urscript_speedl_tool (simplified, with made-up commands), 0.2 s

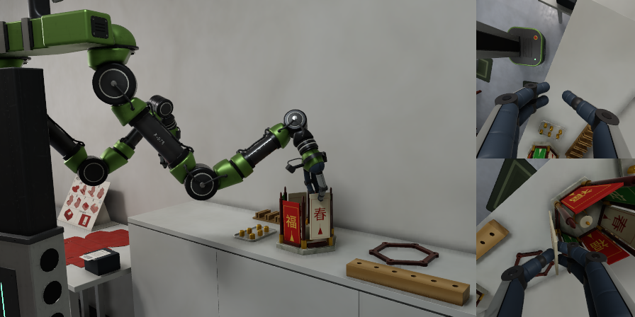R 241 318 1368, 19 97 16, -31 -9 95, 0, tips 0 -8 145, 12 8 146, -12 7 147. L -277 260 1754, -6 100 -8, 42 9 90, 19, tips 0 19 145, 12 -18 147, -12 -18 146. Base. Camera 509, 0 14 99, 100 3 0

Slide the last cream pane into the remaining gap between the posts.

right: speedl(in_tool([0.003, 0.044, 0.007, 0.00, -0.03, 0.00]), a=5)
right: rq_move(255)
right: set_thumb([0.000, 0.000, 0.000])
right: set_index([0.000, 0.000, 0.000])
right: set_middle([0.000, 0.000, 0.000])
left: speedl(in_tool([0.000, 0.000, 0.000, 0.00, 0.00, 0.00]), a=5)
left: rq_move(216)
left: set_thumb([0.000, 0.000, 0.000])
left: set_index([0.000, 0.000, 0.000])
left: set_middle([0.000, 0.000, 0.000])
set_base([0.000, 0.000, 0.00])
